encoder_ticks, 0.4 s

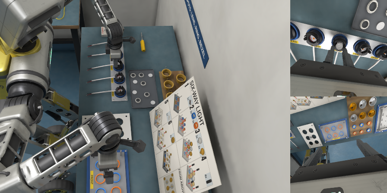R joints 14 110 9 115 -62 102 -153, 301 -390 311, 0 0 -100, 0 -100 0, 110. L joints 91 58 -110 124 79 -74 67, 347 219 44, 0 0 -100, -1 -100 0, 25. Torso joints 340. Base. Camera 318 -680 1081, 12 55 -83, 99 -11 7
2210,3302,2148,3355,1346,3207,306,110,3078,2708,794,3458,2945,1210,2810,25,340,0,0,2048

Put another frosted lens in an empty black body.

2210,3302,2148,3355,1346,3207,305,110,3109,2643,840,3431,3009,1166,2800,29,340,0,0,2048
